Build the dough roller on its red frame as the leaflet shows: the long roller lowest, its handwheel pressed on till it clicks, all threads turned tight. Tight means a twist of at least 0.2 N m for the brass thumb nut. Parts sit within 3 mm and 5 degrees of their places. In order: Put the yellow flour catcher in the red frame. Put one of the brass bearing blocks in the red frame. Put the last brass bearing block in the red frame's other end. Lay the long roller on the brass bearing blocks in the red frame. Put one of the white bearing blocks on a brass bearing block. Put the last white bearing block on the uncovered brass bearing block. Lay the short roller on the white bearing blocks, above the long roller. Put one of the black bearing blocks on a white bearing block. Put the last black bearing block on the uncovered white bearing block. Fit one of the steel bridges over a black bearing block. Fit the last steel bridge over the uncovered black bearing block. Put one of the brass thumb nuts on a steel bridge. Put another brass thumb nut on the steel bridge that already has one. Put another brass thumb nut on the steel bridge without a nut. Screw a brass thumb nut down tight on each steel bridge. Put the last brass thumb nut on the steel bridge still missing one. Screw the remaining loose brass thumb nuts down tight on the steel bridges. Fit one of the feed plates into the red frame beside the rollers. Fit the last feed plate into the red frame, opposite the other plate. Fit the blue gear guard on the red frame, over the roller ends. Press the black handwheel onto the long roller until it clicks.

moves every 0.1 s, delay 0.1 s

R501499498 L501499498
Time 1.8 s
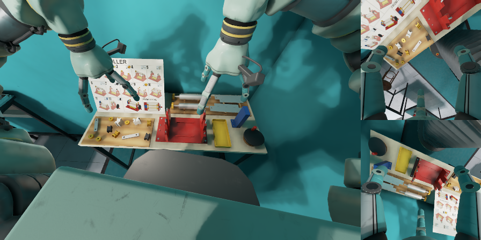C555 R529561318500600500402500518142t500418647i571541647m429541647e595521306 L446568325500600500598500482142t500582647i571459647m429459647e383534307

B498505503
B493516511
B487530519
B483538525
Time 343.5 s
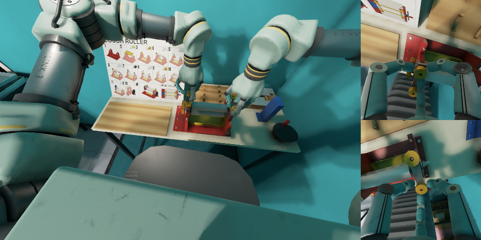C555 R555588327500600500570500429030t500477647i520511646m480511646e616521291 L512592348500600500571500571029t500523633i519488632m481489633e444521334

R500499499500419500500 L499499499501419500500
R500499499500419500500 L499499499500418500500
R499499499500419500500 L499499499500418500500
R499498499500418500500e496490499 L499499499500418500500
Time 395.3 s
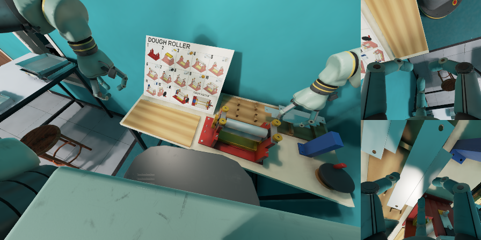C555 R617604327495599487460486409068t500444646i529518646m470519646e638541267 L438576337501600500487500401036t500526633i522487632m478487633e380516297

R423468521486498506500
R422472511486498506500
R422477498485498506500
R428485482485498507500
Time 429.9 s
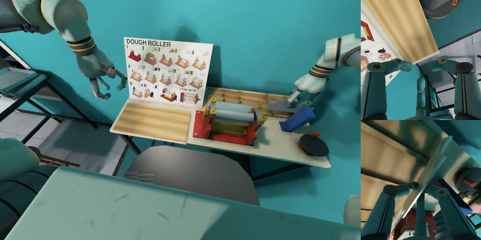C555 R636607346497598479482479404000t500487644i501501644m491504643e622538290 L438576337501600500487500401036t500526633i522487632m478487633e380516296

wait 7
R498498498
hold
hold
hold
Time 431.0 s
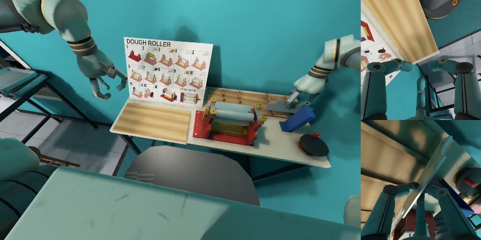C555 R635607346497598479482479404000t500487644i501501644m491504643e622538289 L438576337501600500487500401036t500526633i522487632m478487633e380516296

hold
R500500498
R499502498
R499504498
R499505498
R499505498
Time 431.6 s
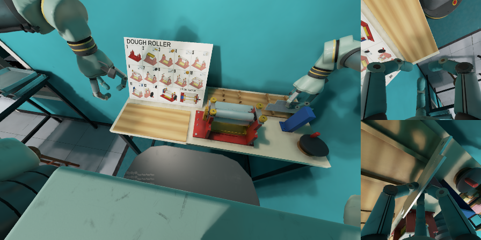C555 R635608346497598479482479404000t500487644i501501644m491504643e623539289 L438576337501600500487500401036t500526633i522487632m478487633e380516296

R499505499t500512494i484491488m516492490
R499503499t500504498i494497496m506497497
Rt500499500i501500500m499500500
R500499500501500500500t500498500i502501500m498501500
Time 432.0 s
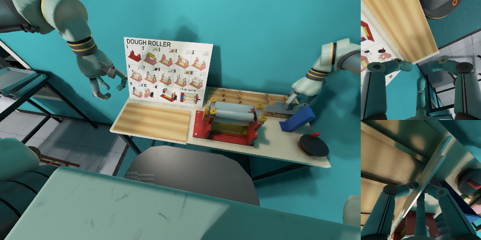C555 R635610346497598479482479404001t500486645i501501644m491505644e623540289 L438576337501600500487500401036t500526633i522487632m478487633e380516296

R500500500t500497500i503502500m498501500
R500500500502500500500t500497500i503502500m497501500
R500500500t500486501i519511502m489507501
R500500499502500500500t500479501i526515502m481512502
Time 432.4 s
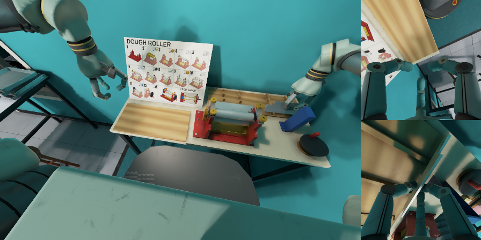C555 R635610346497598480482479404008t500482645i504503644m488506644e623540290 L438576337501600500487500401036t500526633i522487632m478487633e380516296

R500500500502500500500t500473501i530517502m476515502
R500501500502500500500t500467499i528516501m474515501
R499501500503500499500t500462496i527515500m474515500
R499501499503500499500t500466495i520511500m481511500
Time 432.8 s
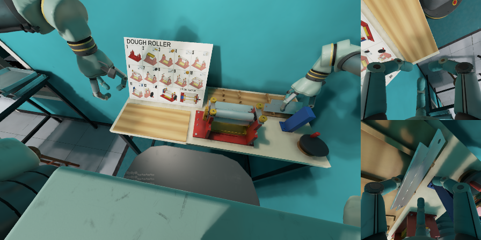C555 R635611347497598482482481403073t500450647i535521647m463521647e623540289 L438576337501600500487500401036t500526633i522487632m478487633e380516296

R500501499503500499500t500484498
R500501500503500500500t500507502
R500501500503500500500t500515504
R500502500504500500500t500512503
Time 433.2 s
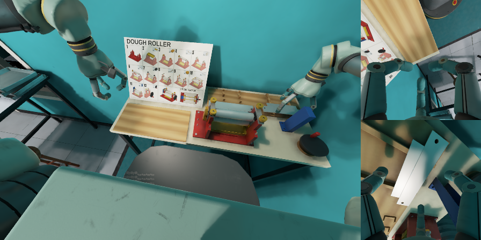C555 R636611347498599485481485403120t500423644i554531647m445532647e625540287 L438576337501600500487500401036t500526633i522487632m478487633e380516297

Rt500506501
R500502499504500500500
R500502499504500500500
R500502500504499500500
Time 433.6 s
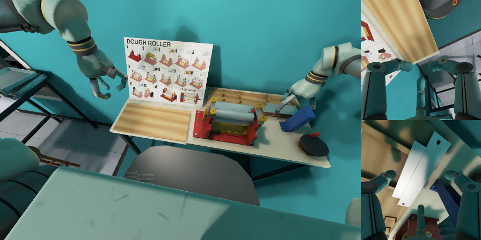C555 R636612348498599488482488402112t500436647i555532647m445532647e626541285 L438576337501600500487500401036t500526633i522487632m478487633e380516297

R500501500504499499500
R500501500
R500501500503500499500
R500502500503500500500
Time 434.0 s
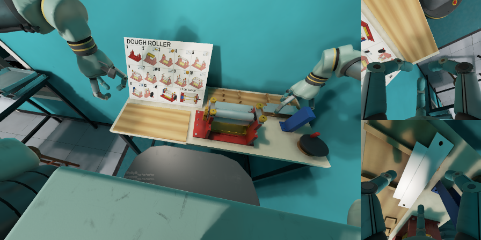C555 R636613348499600492482492402111t500436647i555532647m445532647e628541283 L438576337501600500487500401036t500526633i522487632m478487633e380516297

R500502500503500500500
R500501500503500500500
R500501500503500500500
R500500500503500500500
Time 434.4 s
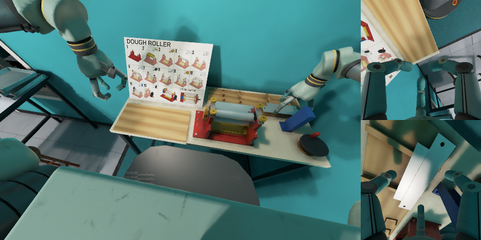C555 R636614348499600495482495402111t500436647i555532647m445532647e629542282 L438576337501600500487500401036t500526633i522487632m478487633e380516297

R500500499503500500500
R500500499
R500500498502500499500
R499500498
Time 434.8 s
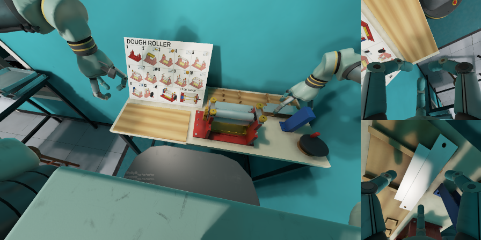C555 R636615349499600498482498402111t500436647i555532647m445532647e630543280 L438576337501600500487500401036t500526633i522487632m478487633e380516297

R499500498502500499500
hold
hold
hold
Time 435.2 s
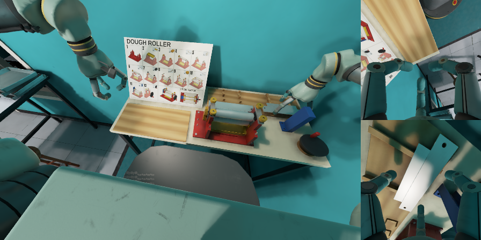C555 R636615349500600500482500402111t500436647i555532647m445532647e631543279 L438576337501600500487500401036t500526633i522487632m478487633e380516297

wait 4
R499500495500499500500i498499500m502499500
R499502492500498500500t500505501i492496501m507496501
R499504490t500501500i498499500m502499500
R499505492500498500500t500506500i492495500m508496500
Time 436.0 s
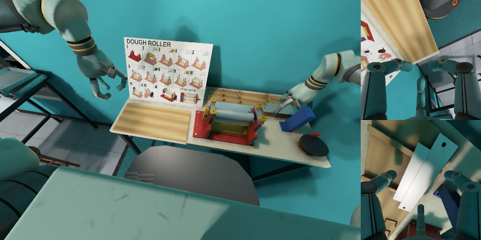C555 R636616348500600500483500401107t500437647i552530647m447531647e632543278 L438576337501600500487500401036t500526633i522487632m478487633e380516297

R499506495t500499499i503502499m498501499
R499505497
R499504498
Rt500499500
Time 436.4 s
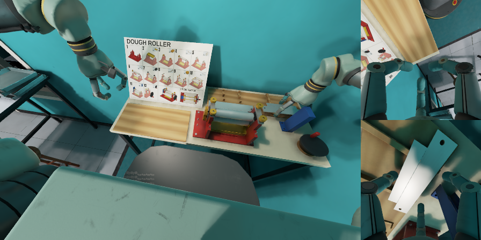C555 R636618346500600500485500401104t500439646i551530647m449530647e633544277 L438576337501600500487500401036t500526633i522487632m478487633e380516297

Rm499501500
Rt500506500i496497500m504498500
Rt500507500
Rt500501500i495497500m504497500
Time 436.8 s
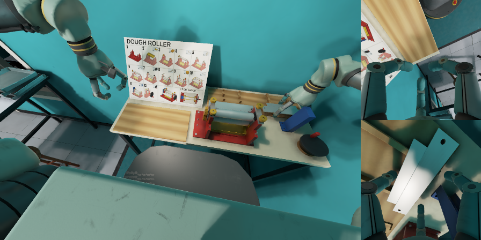C555 R636618346500600500485500401106t500439646i552530646m448530647e633544277 L438576337501600500487500401036t500526633i522487632m478487633e380516297

Rt500501500m503498500
Rt500506500i492495500m508495500
Rt500513500i486492499m515492499
Rt500514500i484491499m516491499
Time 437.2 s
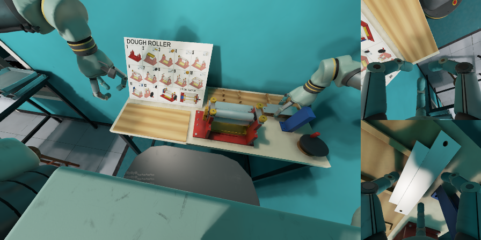C555 R636618346500600500485500401094t500443646i546527646m453527647e633544277 L438576337501600500487500401036t500526633i522487632m478487633e380516297

Rt500498500i506503500m494503500
Rt500497500i499497501m497499501
Ri497496500m498499500
Ri496497500m500499500
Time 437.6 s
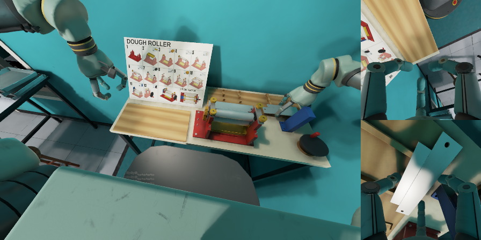C555 R636618346500600500485500401085t500446647i541525647m458525647e633544277 L438576337501600500487500401036t500526633i522487632m478487633e380516297

Rt500506500i497498499m505497499
Rt500512499i493495498m511494498
Rt500516499i488492497m515491497
Ri489491498m511491498
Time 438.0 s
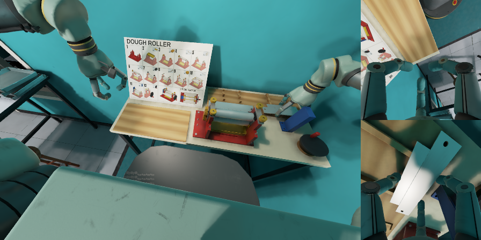C555 R636618346500600500485500401078t500447647i536523646m462523646e633544277 L438576337501600500487500401036t500526633i522487632m478487633e380516297

Rt500518498i489488497m509489498
Ri492488497m506489498
Rt500517498i494488498m505489498
hold
Ri496487498m504488498
hold
R500493499
R500483499i497487498m503488498
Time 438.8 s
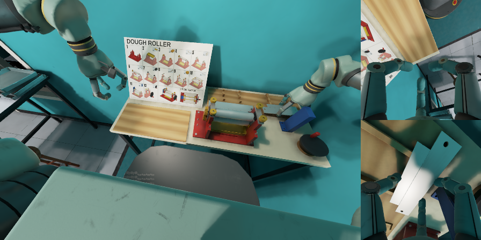C555 R636618346500600500485500401070t500447647i530521646m468522646e633544277 L438576337501600500487500401036t500526633i522487632m478487633e380516297

R500470499
R499458499
R498445498500501500500i497487498m502488499
R496432496
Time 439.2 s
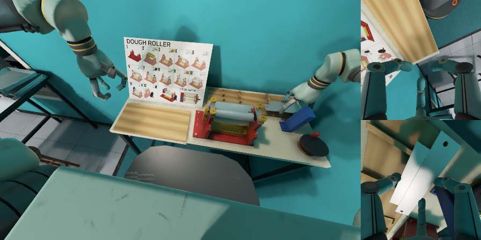C555 R636612346500600500485500401070t500447646i531521646m468521646e633541276 L438576337501600500487500401036t500526633i522487632m478487633e379516296

R489426491500502500500i498487498m501487498
R480428484
R472440478
R470455476
